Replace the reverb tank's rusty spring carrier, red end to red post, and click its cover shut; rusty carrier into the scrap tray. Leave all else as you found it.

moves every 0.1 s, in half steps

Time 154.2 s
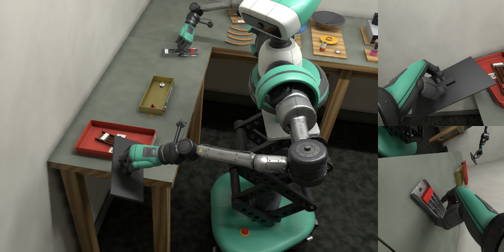C542 R501761685450586496507500400025t515519624i515574625m506543568r490540560l479540554e586689673 L463730457454586522589545509011t516467624i524441625m506441625r490457555l478458550e584681416

R502460501
R501442498m500500497r500501498l500501498
R497426489500506500500
R495424474500514500500
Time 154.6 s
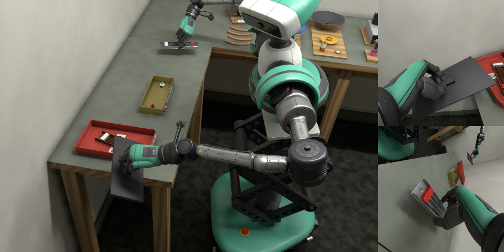C542 R501749684450586498504500400025t515519624i515574625m506543564r490541557l479541552e590687673 L463730457454586522589545509011t516467624i524441625m506441625r490457555l478458550e584681416

R487448441501532498500m500501498r499501499l500501499
R477476409501548498500
R473496387500558500500e561484490
R473500385499560502500m500501500r500501499e542482491
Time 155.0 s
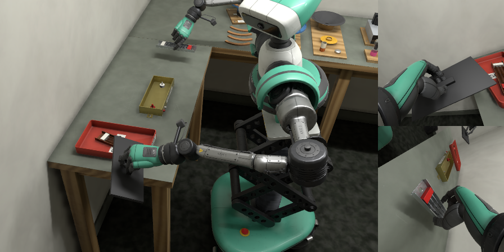C542 R496744666453587515471501404025t515519624i515574625m506544563r490542557l478541551e602683672 L463731457454586522589545509011t516467624i524441625m506441625r490457555l478458550e584681416

R476502398499554502500
R479500416499544502500
R481502424498538501500
R483502427498536501500
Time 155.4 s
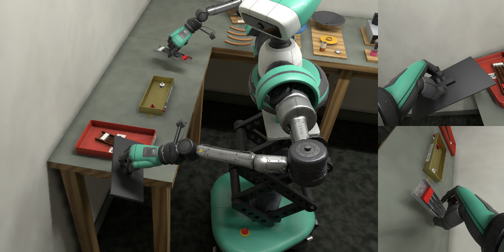C542 R492744650459587529443501418026t515519624i515574625m506545563r490542556l478542551e603679671 L463730457454586522589545509011t516467624i524441625m506441625r490457555l478458550e584681416

R482500429498536499500
R483500431500536500500
R481500426500540500500
R475502410500550500500
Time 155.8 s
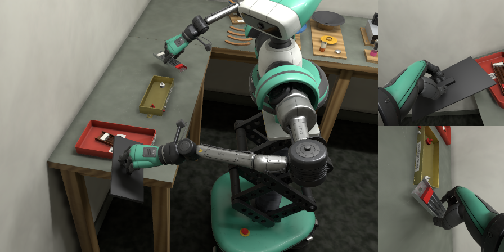C542 R489745635469587538423501436026t515519624i515574625m506545563r490542556l478542551e595681672 L463730457454586522589545509011t516467624i524441625m506441625r490457555l478458550e584681416

R467500394501560502500
R464498387501564502500
R465500385501564502500
R467502383500564500500
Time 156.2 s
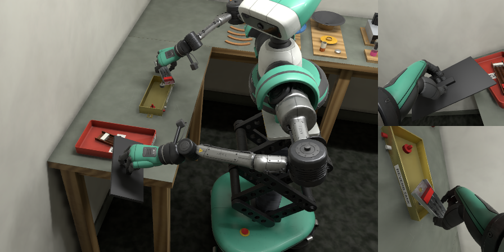C542 R483745612487587548403500474026t515519624i515574625m506545563r490542556l478542551e565698668 L463730457454586522589545509011t516467624i524441625m506441625r490457555l478458550e584681416

R469502386502562501500e330570387
R471502393502558499500e354548375
R476506406502550499500
R485520434502536501500
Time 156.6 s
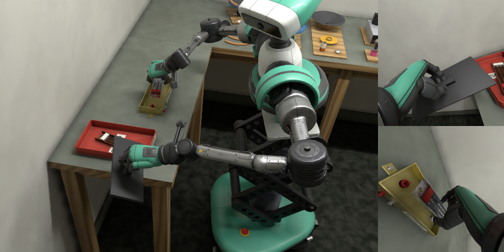C542 R478746594505587550400500510026t515519624i515574625m506545563r490542556l478542551e536710645 L463731457454586522589545509011t516467624i524441625m506441625r490457555l478458550e583681416

R492528462502520501500
R497528487500508500500
R501520498
R502510501
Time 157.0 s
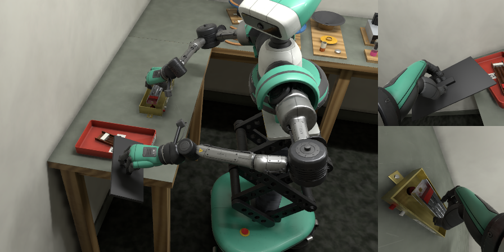C542 R477752589510586549402500519026t515519624i515574625m506545563r490542556l478542551e532714638 L463730457454586522589545509011t516467624i524441625m506441625r490457555l478458550e584681416

R502504501500500500500
hold
R500498500
R500498500
R499502502
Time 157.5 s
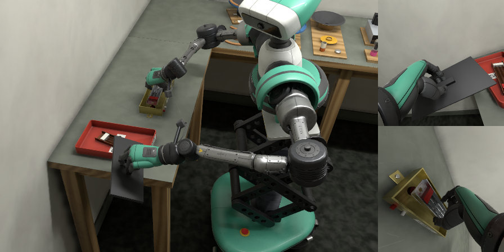C542 R477752589510586549402500519026t515519624i515574625m506545563r490542556l478542551e532714638 L463730457454586522589545509011t516467624i524441625m506441625r490457555l478458550e584681416

R499508504502500501500
R499510504
R499510502
R500512500
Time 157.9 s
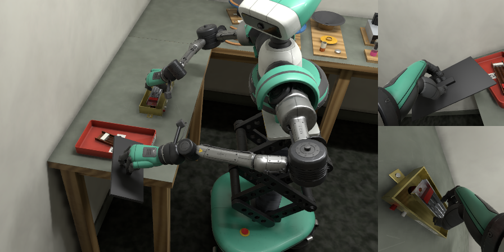C542 R477753590509586550402500519026t515519624i515574625m506545563r490542556l478542551e532714638 L463730457454586522589545509011t516467624i524441625m506441625r490457555l478458550e584681416

R500512500
R501512498
R500510500
R500510500
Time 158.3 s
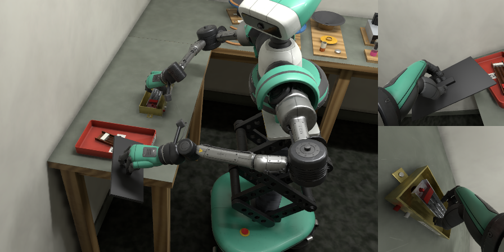C542 R477756589510586550402500519026t515519624i515574625m506545563r490542556l478542551e533716638 L463730457454586522589545509011t516467624i524441625m506441625r490457555l478458550e584681416

R502508501
hold
R500500500
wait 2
Rt500512498i502487498
Rt500503500i500497500
Rt500499500i500501500
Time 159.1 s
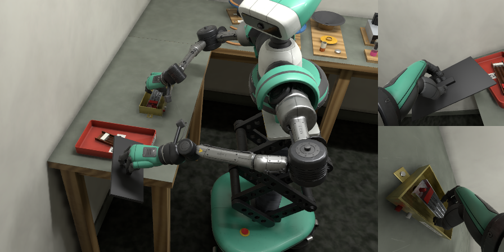C542 R477758590509586550402500519026t515518624i515574625m506545563r490542556l478542551e533716638 L463730457454586522589545509011t516467624i524441625m506441625r490457555l478458550e584681416

Rt500499500i500501500
Rt500498500i500502500
Rt500498500i500502500
Rt500497500i500502500
Rt500499500i500502500m500499502r500499502l500499501
R502496501m500499506r500499504l500499503
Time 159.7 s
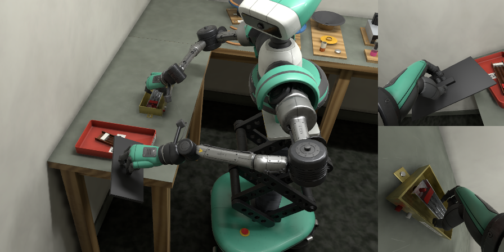C542 R477758590509586550402500519032t515514624i515578626m506545563r490542556l478541551e533716638 L463730457454586522589545509011t516467624i524441625m506441625r490457555l478458550e584681416

R502490501r500499503l500499503
R500482500m500499505l500500503 Li498509497
R500476500m500500504r500500502l500500503
R500468500m500500504l500500503
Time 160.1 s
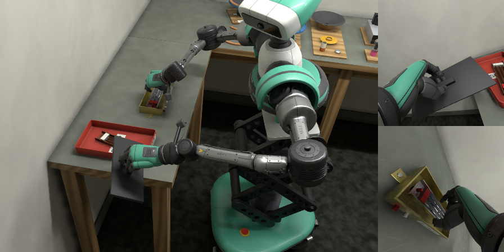C542 R477755589509586550402499519031t515515624i515579626m506543570r490541560l478540555e533715638 L463730457454586522589545509011t516467624i524441625m506441625r490457555l478458550e584681416

R500460500m500500503r500500502e493480502
R500456500m500500502r500500502l501500502e491478502
R500462500r500500502
R502476501m500500501r500500502
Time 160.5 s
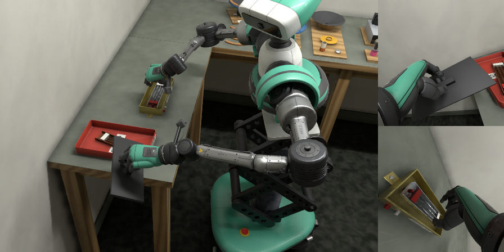C542 R477747589509586550402499519031t515515624i515579626m506544573r490541562l478540557e531712638 L463730457454586522589545509011t516467624i524441625m506441625r490457555l478458550e583681416

Rr500500502l500499501
R500496500r500500502
hold
Rr500499501l501500501
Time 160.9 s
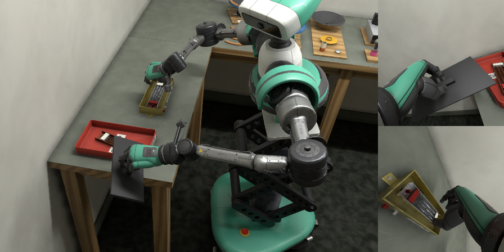C542 R477745589509586550402500519031t515515624i515579626m506543574r490541565l478539559e531711638 L463730457454586522589545509011t516467624i524441625m506441625r490457555l478458550e584681416

R501500502498498499500r500499501l501500501 L501498502
R504498509496498501500 L502500509
R507496521489498501500 L504500522501502498500
R508492538479498502500 L505500541499504496500
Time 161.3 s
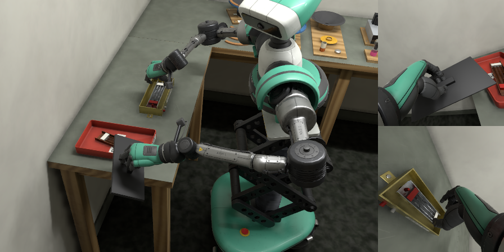C542 R477745592508589546402500518031t515515624i515579626m506543574r490540566l479539560e533711641 L464731460455586523589544509011t516467624i524441625m506441625r490457555l478458550e583682416

R512488555470496502500 L508502560499504496500
R517486573460496504500 L509504581500504494500
R522484587451494505500 L511504596498506493500
R524482596447492506500e647434606 L512504607498508491500
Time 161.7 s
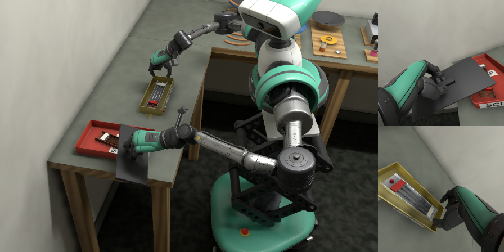C542 R481743606505598518401502513031t515515624i515579626m506543574r490540566l479539560e551708659 L466732477460588524591540505011t516467624i524441625m506441625r490457555l478458550e577689416

R525480598445492506500 L513506611498508491500
R527480599443492505500 L513504611498506491500
R525482598443492505500 L513504611498506491500
R524482596445494506500 L513506611498508491500e424564542
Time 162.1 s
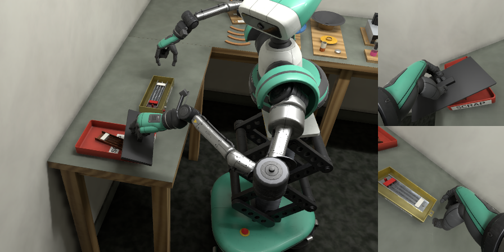C542 R486739624502598480400503506031t515515624i515579626m506543574r490540566l479539560e582688673 L469733500467591524594534500011t516467624i524441625m506441625r490457555l478458550e564703421

R519484590448494507500 L513508611498508491500e422558551
R514488578457496507500 L511506611498508491500e422554560
R510490563467498506500 L511506613500506492500e423552570
R508494539478498504500 L511508613500506492500e425544577
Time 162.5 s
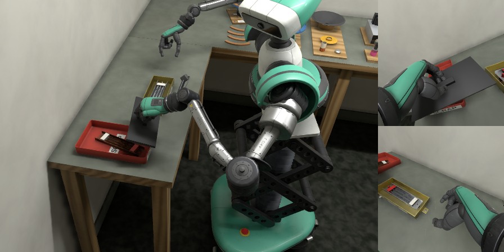C542 R489736637499589454400500503031t515515624i515579626m506543574r490540566l479539560e595677672 L471735523474593525596528495011t516467624i524441625m506441625r490457555l478458550e548715433

R506496522487498503500 L513508611498508491500
L514506609498508491500
L513504611498508491500
R501500498498500499500 L513506611500506492500
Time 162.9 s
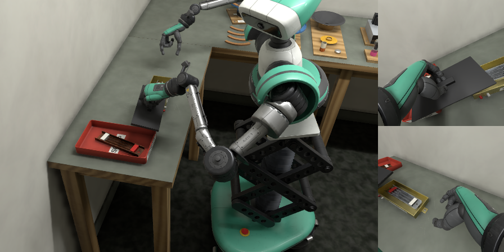C542 R490736639499587451400500502031t515515624i515579626m506543574r490540566l479539560e596677672 L474737547482595525597522489011t516467624i524441625m506441625r490457555l478458550e534721451

L513506611500506492500e450508594
L513508611500508492500e455500596
L511506613498508491500e463498598
L511506611498508491500e472498602
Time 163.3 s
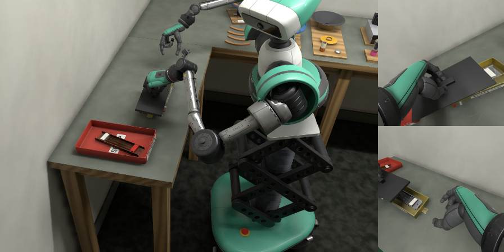C542 R489736639499587450400500502031t515515624i515579626m506543574r490540566l479539560e596677672 L476739567488596525598516485011t516467624i524441625m506441625r490457555l478458550e525722471

L512506607500506492500t501483494i498510497e480494596
L512510592500506494500
L509518573500504494500
L504528547
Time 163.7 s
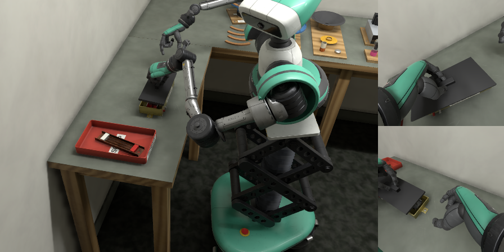C542 R490736639499587450400500502031t515515624i515579626m506543574r490540566l479539560e596677672 L479742588495597524598510480011t515467624i524441626m506441625r490457555l478458550e522722489

L501532525502502499500
L502530509
L502520501
L501510498
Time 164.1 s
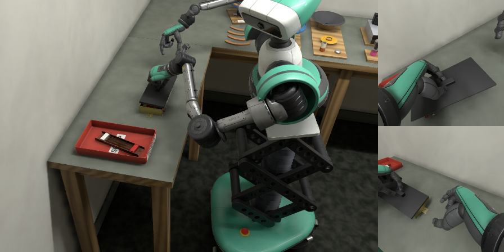C542 R490736639499586450400500502031t515515624i515579626m506543574r490540566l479539560e596677672 L479747590496597525597510480011t515467624i524441626m506441625r490457555l478458550e523724491

hold
hold
hold
L499504498500498500500
L499508498
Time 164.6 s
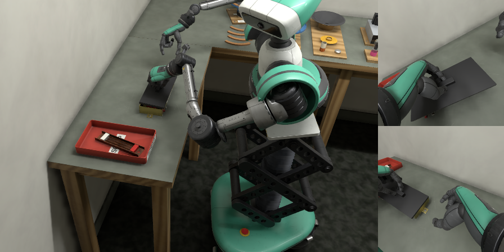C542 R490736639499586450400500502031t515515624i515579626m506543574r490540566l479539560e596677672 L479748589495597525598510480011t515467624i524441626m506441625r490457555l478458550e524724491

L498512499502498501500
L498510501502498501500
L494506500
L489502501499500498500
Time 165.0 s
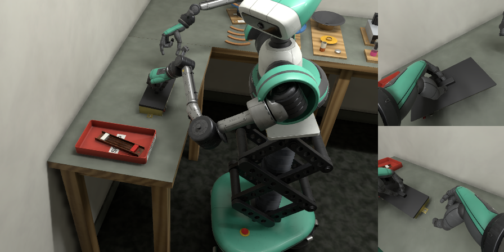C542 R490736639499586450400500502031t515515624i515579626m506543574r490540566l479539560e596677672 L478750590495597526598510481011t515467624i524441626m506441625r490457555l478458550e524725491

L489502501498500493500
L491506502497500487500
L496508501497500487500
L498508499
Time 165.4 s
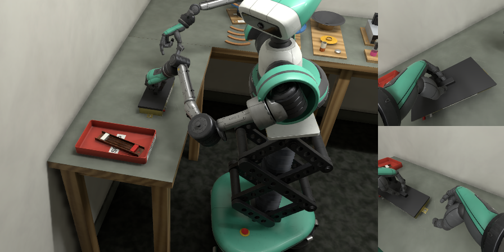C542 R489736639499586450400500502031t515515624i515579626m506543574r490540566l479539560e596677672 L477752590503597524598502481011t515467624i524441626m506441625r490457555l478458550e524724493

hold
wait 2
L500504500t503475491i498513495m500511495l500500501
L500510500t503472489i497515494m500513494
L500516500
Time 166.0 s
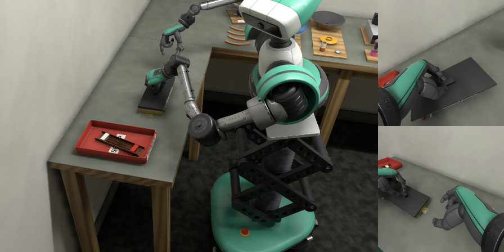C542 R490736639499586450400500502031t515515624i515579626m506543574r490540566l479539560e596677672 L477752590502597524598502481010t515467624i524442626m507442625r490457556l478458551e524725493

L502522501e499502498
L500528500499500498500
L500534500l501500500
L500538500t503471488i498514494
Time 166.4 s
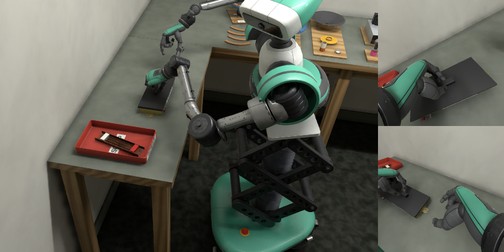C542 R490736639499587450400500502031t515515624i515579626m506543574r490540566l479539560e596677672 L477752590502597525598503481010t516467624i523442625m508442624r490457556l478458551e523724492

L502540499
L500540500
L500540500
L500536500
L500528500
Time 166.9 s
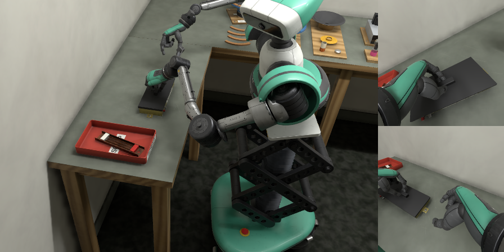C542 R490736639499587450400500502031t515515624i515579626m506543574r490540566l479539560e596677672 L477753590502597525598503481010t516467624i523442625m508442624r490457556l478458551e524724492

L500518500
L500506500
L500500500
L500494500
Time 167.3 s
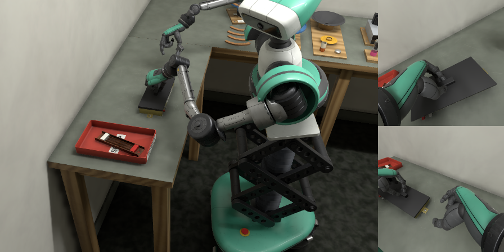C542 R490736639499586450400500502031t515515624i515579626m506543574r490540566l479539560e596677672 L477752590503597524598501481010t516467624i523442625m508442625r490457556l478458551e523724493

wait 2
Lt502478492i499511496m498510495
L500498500t501492498i500504499m499503499
Lt500501500i500499500m500499500
Lt500501500i499499500
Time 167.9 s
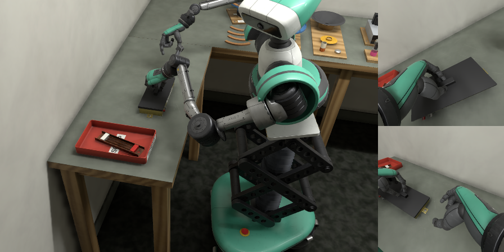C542 R490736639499586450400500502031t515515624i515579626m506543574r490540566l479539560e596677672 L477752590503597524598501481013t516469625i524440626m507440625r490457556l478458551e523724493

L500494500t500501500i499498500m501498500
L500486500t500502500i499498500m501498500
L500472500t500505500i500494500m500494500r500501501l500501501
L501460498t500502500i500498500m499497500r500501502
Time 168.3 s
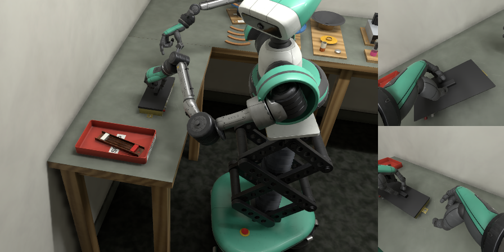C542 R490736639499586450400500502031t515515624i515579626m506543574r490540566l479539560e596677672 L476748590503597524598502481021t515472625i523436626m508436625r490458556l478458551e523723493

L501454490504500499500t500505500i501493500m499493500r501503503l501503503
L498452479509500498500t500509500i501490500m499490500r500501506l501502505
L491448456518500496500t500514500i500484500m499485500r500501504l500500504e499496452
L489444441524500494500t500513500i500487500m499487500r500500503l500500503e504502433
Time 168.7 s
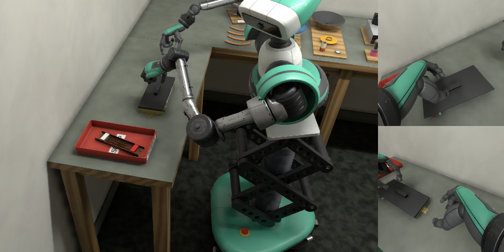C542 R489736639499586450400500502031t515515624i515579626m506543574r490540566l479539560e596677672 L475738584504595532598502482044t515483625i524423626m507423625r490459562l478460556e522722489

L489444435526500495500r500500502
L490448437526500495500r500500502l501500502
L489454447522500496500r500500502
L491464458518500496500r500500502l500500502
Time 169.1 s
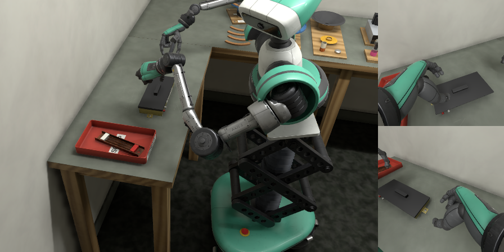C542 R490736639499586450400500502031t515515624i515579626m506543574r490540566l479539560e596677672 L473727573507587548598502482055t515489625i524419626m506418625r490459564l479460558e524723475

L495476472511500497500r500500502
L496486482507500498500
L500494494
L499498498l501500501
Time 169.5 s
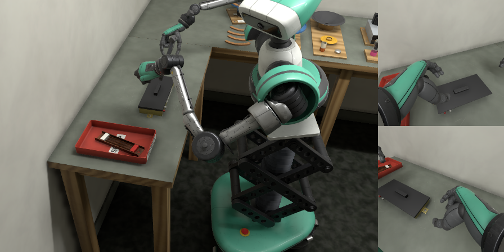C542 R490736639499586450400500502031t515515624i515579626m506543574r490540566l479539560e596677672 L473724570508585552598501482055t515489625i524419626m506418625r490459565l478461559e526724471

hold
hold
hold
hold
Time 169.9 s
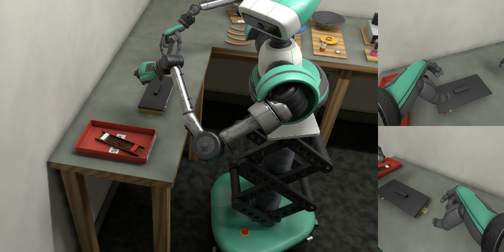C542 R490736639499586450400500502031t515515624i515579626m506543574r490540566l479539560e596677672 L473724570508585552598501482055t515489625i524419626m506418625r490459566l479461560e526724472

hold
hold
hold
hold
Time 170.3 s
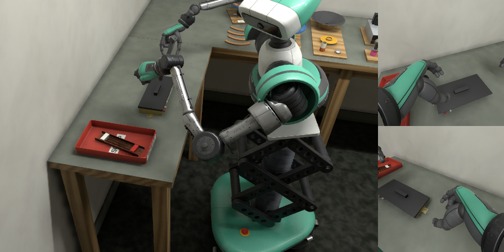C542 R490736639499586450400500502031t515515624i515579626m506543574r490540566l479539560e596677672 L473724570508585552598501482055t515489625i524419626m506418625r490459566l479461560e526724472

done
